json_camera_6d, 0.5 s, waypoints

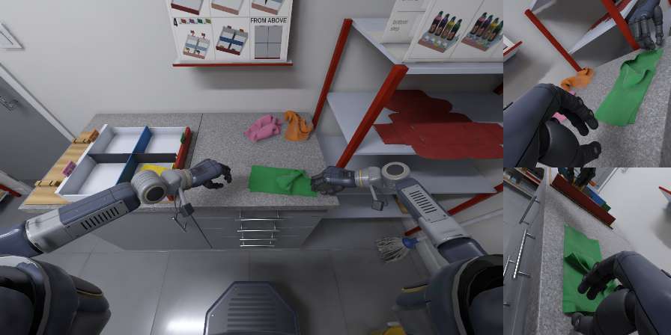R 255 84 698, -32 48 82, -88 -47 -6, 24, tips 15 27 124, 23 67 125, 6 66 125, -10 40 66, -21 39 59. L -96 50 634, 32 36 88, -71 71 -3, 14, tips 15 -32 125, 24 -61 125, 6 -61 125, -10 -40 67, -21 -39 59. Base. Head 0 52. Camera 635, 0 -61 -79
{"right": {"position": [0.255, 0.084, 0.698], "rotation": [-0.356, 0.740, -0.571, -0.880, -0.472, -0.063], "gripper": 0.024, "thumb": [0.015, 0.027, 0.124], "index": [0.023, 0.067, 0.125], "middle": [0.006, 0.066, 0.125], "ring": [-0.010, 0.040, 0.066], "little": [-0.021, 0.039, 0.059]}, "left": {"position": [-0.096, 0.050, 0.634], "rotation": [0.633, 0.611, -0.476, -0.706, 0.707, -0.031], "gripper": 0.014, "thumb": [0.015, -0.032, 0.125], "index": [0.024, -0.061, 0.125], "middle": [0.006, -0.061, 0.125], "ring": [-0.010, -0.040, 0.067], "little": [-0.021, -0.039, 0.059]}, "base": [0.000, 0.000, 0.000], "head": [0.000, 0.908]}

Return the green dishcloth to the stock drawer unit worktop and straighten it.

{"right": {"position": [0.263, 0.076, 0.681], "rotation": [-0.398, 0.724, -0.563, -0.862, -0.505, -0.040], "gripper": 0.021, "thumb": [0.015, 0.030, 0.124], "index": [0.023, 0.066, 0.125], "middle": [0.006, 0.065, 0.125], "ring": [-0.010, 0.040, 0.066], "little": [-0.021, 0.040, 0.059]}, "left": {"position": [-0.025, 0.061, 0.639], "rotation": [0.675, 0.583, -0.452, -0.649, 0.760, 0.012], "gripper": 0.020, "thumb": [0.015, -0.030, 0.125], "index": [0.024, -0.064, 0.125], "middle": [0.006, -0.064, 0.125], "ring": [-0.010, -0.040, 0.067], "little": [-0.021, -0.039, 0.060]}, "base": [0.000, 0.000, 0.000], "head": [-0.001, 0.907]}
